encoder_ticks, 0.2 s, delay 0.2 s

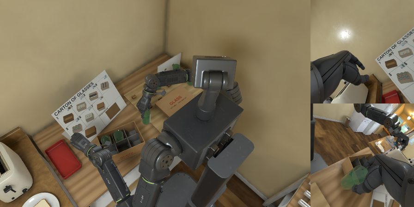R joints 54 32 -70 104 86 -69 -45, 404 -4 1077, -1 0 -100, -29 96 0, 35, tips 12 5 105, 12 69 105, 5 38 52, -9 35 48, -18 35 43. L joints -22 31 16 129 -3 -33 37, 473 377 1157, 69 14 -71, -69 -15 -71, 9, tips 13 -24 104, 13 -55 105, 6 -37 62, -9 -34 56, -18 -33 50. Torso joints 932. Base. Camera -174 449 2173, 44 -40 -81, -67 -74 0
2665,2407,1246,3228,3031,1264,1535,35,12,5,105,12,69,105,5,38,52,-9,35,48,-18,35,43,1792,2399,2233,3521,2019,1669,2469,9,13,-24,104,13,-55,105,6,-37,62,-9,-34,56,-18,-33,50,932,0,0,2048

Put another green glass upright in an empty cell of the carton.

2768,2204,1162,2992,3119,1256,1401,20,13,20,104,14,56,104,5,38,52,-9,35,47,-18,35,43,1790,2398,2233,3521,2018,1672,2469,9,13,-24,104,13,-55,105,5,-37,63,-9,-33,56,-18,-33,49,934,0,0,2048
